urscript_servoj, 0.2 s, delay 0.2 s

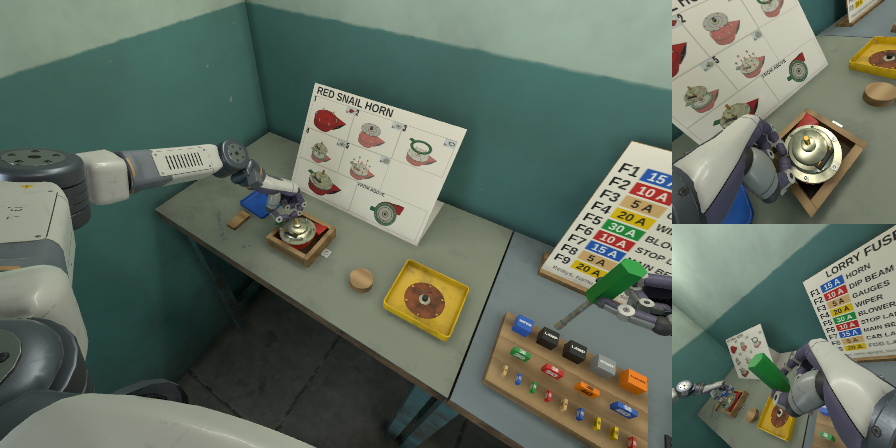R joints 57 87 -81 121 11 11 141, 474 -221 261, 8 95 -31, 100 -8 0, 11, tips 16 28 124, 16 64 125, 7 45 63, -10 43 56, -22 42 51. L joints 70 60 -95 69 126 -43 -38, 580 363 49, -20 -23 -95, -85 52 5, 0, tips 18 -36 105, 19 -54 108, 7 -44 66, -10 -42 59, -22 -40 53. Torso joints 776. Base. Head 24 48. Camera 122 32 646, 61 27 -74, 41 -91 0
servoj([0.9948, 1.5221, -1.4141, 2.1174, 0.1881, 0.1958, 2.4582]) # right
rq_move(225) # right
set_thumb([0.016, 0.028, 0.124]) # right
set_index([0.016, 0.064, 0.125]) # right
set_middle([0.007, 0.045, 0.063]) # right
set_ring([-0.010, 0.043, 0.056]) # right
set_little([-0.022, 0.042, 0.051]) # right
servoj([1.2133, 1.0403, -1.6508, 1.2097, 2.1971, -0.7533, -0.6610]) # left
rq_move(255) # left
set_thumb([0.018, -0.036, 0.105]) # left
set_index([0.019, -0.054, 0.108]) # left
set_middle([0.007, -0.044, 0.066]) # left
set_ring([-0.010, -0.042, 0.059]) # left
set_little([-0.022, -0.040, 0.053]) # left
set_torso([0.776])
set_base([0.000, 0.000, 0.0000])
set_head([0.4197, 0.8375])

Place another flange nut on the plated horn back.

servoj([0.9952, 1.5223, -1.4141, 2.1178, 0.1872, 0.1954, 2.4593]) # right
rq_move(255) # right
set_thumb([0.017, 0.040, 0.121]) # right
set_index([0.017, 0.052, 0.122]) # right
set_little([-0.022, 0.042, 0.050]) # right
servoj([1.2113, 1.0395, -1.6506, 1.2095, 2.1973, -0.7503, -0.6632]) # left
rq_move(238) # left
set_thumb([0.019, -0.030, 0.106]) # left
set_index([0.019, -0.059, 0.108]) # left
set_ring([-0.010, -0.041, 0.059]) # left
set_little([-0.021, -0.040, 0.054]) # left
set_base([0.000, 0.000, -0.0004])
set_head([0.4180, 0.8374])
